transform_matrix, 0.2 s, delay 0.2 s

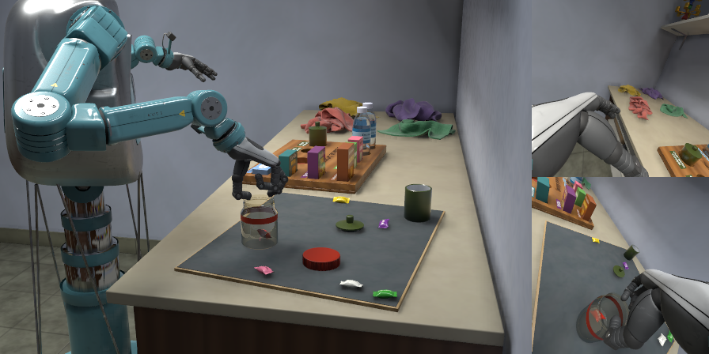R 332 -454 103, 0 0 -100, 100 -2 0, 19, tips 17 23 107, 17 70 107, 6 44 68. L 429 430 247, 71 -41 -57, -50 -86 0, 96, tips 15 12 123, 21 -106 124, 4 -106 125. Base. Camera 4 -1550 484, 29 92 -28, 95 -30 -2
right matrix: 0.024 1.000 -0.001 0.332 1.000 -0.024 0.003 -0.454 0.003 -0.001 -1.000 0.103; gripper: 0.019; thumb: 0.017 0.023 0.107; index: 0.017 0.070 0.107; middle: 0.006 0.044 0.068
left matrix: 0.493 -0.503 0.710 0.429 -0.289 -0.864 -0.412 0.430 0.821 -0.002 -0.572 0.247; gripper: 0.096; thumb: 0.015 0.012 0.123; index: 0.021 -0.106 0.124; middle: 0.004 -0.106 0.125
base: 0.000 0.000 0.000

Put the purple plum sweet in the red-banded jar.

right matrix: 0.050 0.999 -0.001 0.337 0.999 -0.050 0.003 -0.454 0.003 -0.001 -1.000 0.116; gripper: 0.021; thumb: 0.017 0.022 0.106; index: 0.017 0.073 0.107; middle: 0.006 0.044 0.074
left matrix: 0.493 -0.503 0.710 0.429 -0.289 -0.864 -0.412 0.430 0.821 -0.002 -0.571 0.247
